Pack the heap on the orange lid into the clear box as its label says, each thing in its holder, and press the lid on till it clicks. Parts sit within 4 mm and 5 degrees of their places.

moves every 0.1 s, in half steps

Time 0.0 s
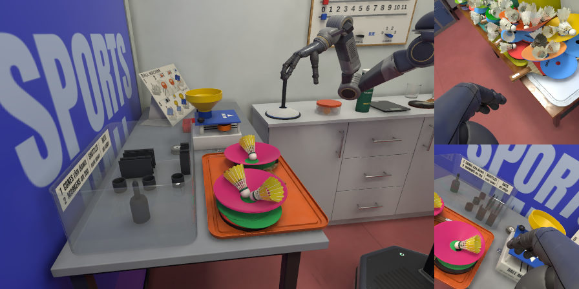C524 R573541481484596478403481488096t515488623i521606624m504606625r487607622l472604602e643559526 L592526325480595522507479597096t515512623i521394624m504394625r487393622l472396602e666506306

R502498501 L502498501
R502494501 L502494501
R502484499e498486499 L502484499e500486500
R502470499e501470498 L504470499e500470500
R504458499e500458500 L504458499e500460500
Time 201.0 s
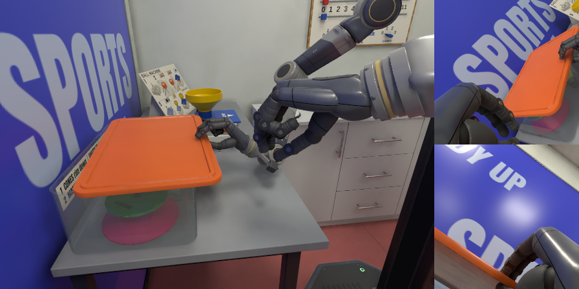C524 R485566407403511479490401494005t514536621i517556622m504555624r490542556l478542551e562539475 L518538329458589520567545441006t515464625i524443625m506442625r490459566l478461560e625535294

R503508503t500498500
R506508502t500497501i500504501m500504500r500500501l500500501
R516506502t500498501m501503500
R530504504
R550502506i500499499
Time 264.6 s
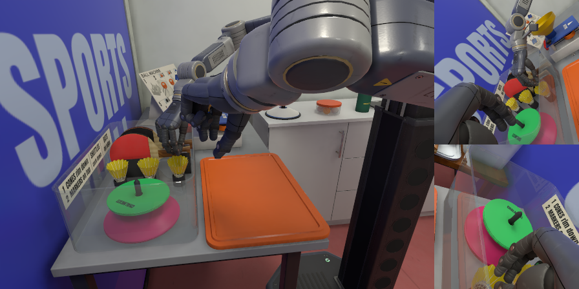C524 R466577415498600496451496413003t515538625i524556625m506556625r490540566l478539559e516503505 L496538337476593529539537415023t515472625i523434626m506433625r490460566l479461560e589520299

R503516503
R503530503498500501500
R503532503
R501526504
R498518506
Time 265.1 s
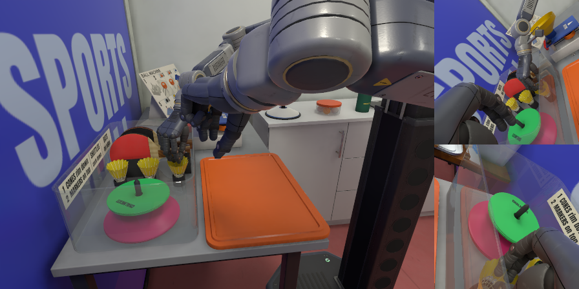C524 R466585416498600495451495413003t515538625i524556625m506556625r490540566l478539559e517508505 L496538337476593529539537415023t515472625i523434626m506433625r490460566l479461560e589520299

R495510509
R492502512
R494500513
R497498512
R498498508
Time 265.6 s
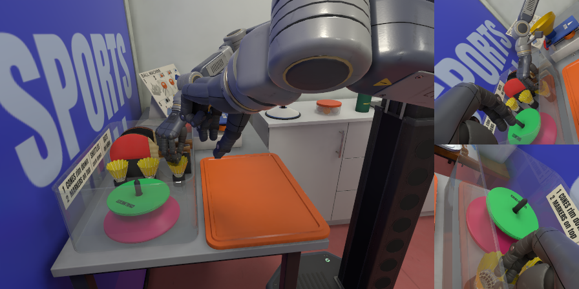C524 R464585419498600495451494413003t515538625i524556625m506556625r490540566l478539559e518510506 L496538337476593529538537415023t515472625i523434626m506433625r490460566l479461560e589520299

R499498504
hold
hold
hold
R501498504
R500498508
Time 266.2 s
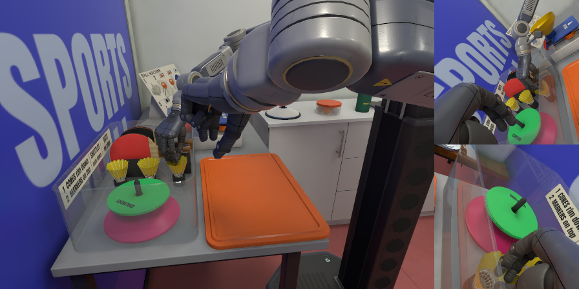C524 R464585419498600495451494413003t515538625i524556625m506556625r490540566l478539559e518510506 L496538337476593529539537415023t515472625i523434626m506433625r490460566l479461560e589520299

R500500508
R502500509
R502498509502500501500
R500498506e497494497
Re497496497
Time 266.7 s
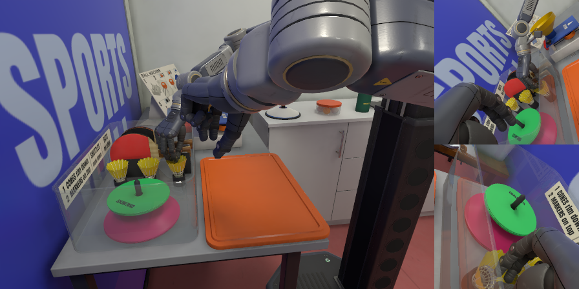C524 R463586421497600496451495413003t515538625i524556625m506556625r490540566l478539559e519510506 L496538337476593529538537415023t515472625i523434626m506433625r490460566l479461560e589520299

hold
hold
hold
R507498498498498499500t500496500i500504500m500504500 L462500524499494483500
R510494493t500492500i500508500m500508500 L420504548498488464500
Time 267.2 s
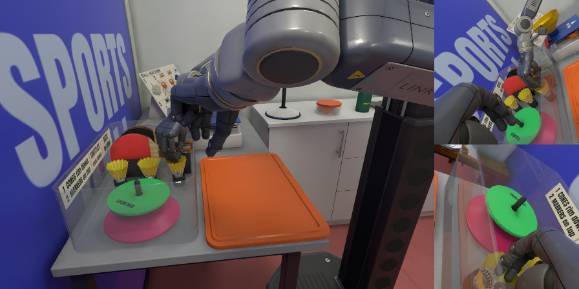C524 R465585420498600495452495413008t515536625i524558625m506558625r490540566l478539559e519510506 L491538340483594528544533416023t515472625i523434626m506433625r490460566l479461560e585518299

R505486495 L411506558494484457500e374432503
R500474500 L418506560488478455500e384428514
R502462501 L429504559485472458500e395432526
R501458502500498500500 L440502558481468463500
R478458512503484511500 L447502554478464469500
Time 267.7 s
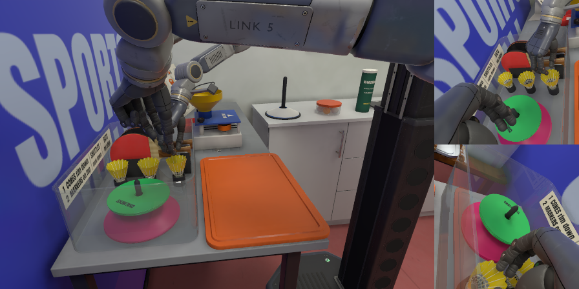C524 R463577420497600496454494411019t515530624i524563625m506564625r490540566l478539559e518506508 L471541355517597516570500429023t515472625i523434626m506433625r490460566l479461560e555500303

R454462522507470521500 L448504552477460473500
R447468524509462526500 L450504552477460477500
R452472522509460527500e495506488 L452504553478458481500e430450561
R457472521508460529500 L454504553478456483500
R458468523508462529500 L454504553477454487500
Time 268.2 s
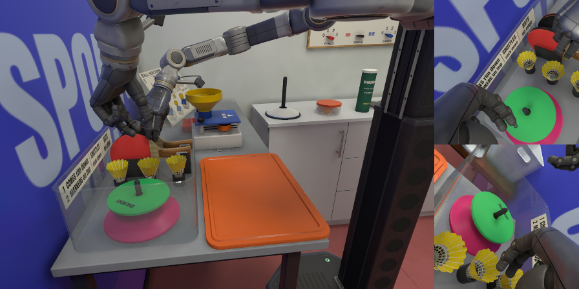C524 R448568426472596498490495401019t515530625i524563625m506564625r490540566l478539559e518507506 L457542369533594506589471465023t515472625i523434626m506433625r490460566l479461560e535486319

R454464529509462527500 L452504557477452491500
R449462533509466526500 L448504564479452494500
R452482530505480518500 L442506571480456498500
R460502524502492507500 L442506571483462501500
R480506513 L466504544491476502500
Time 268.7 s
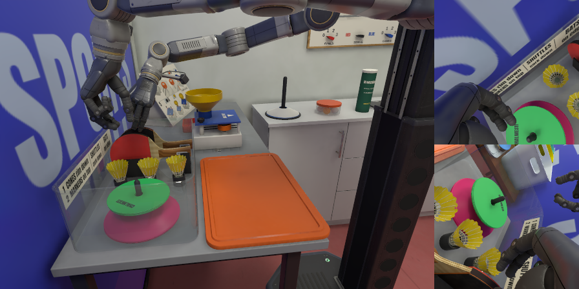C524 R435563433459591495511499401019t515530625i524563625m506564625r490540566l478539559e516508502 L441544387535594503593465508023t515472625i523434626m506433625r490460566l479461560e520483349

R497500503 L492502512
L505500495
hold
hold
hold
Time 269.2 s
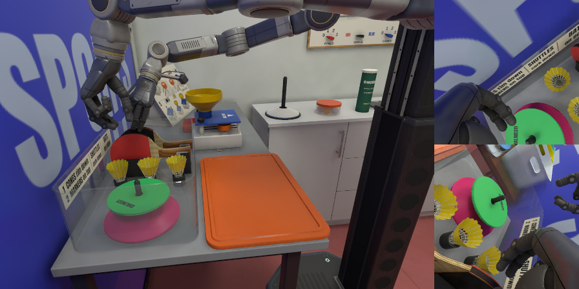C524 R435563433459591495510500401019t515530625i524563625m506564625r490540566l478539559e516508501 L441544387535594504593465510023t515472625i523434626m506433625r490460566l479461560e519483352

L501500502
L503500503
hold
hold
hold
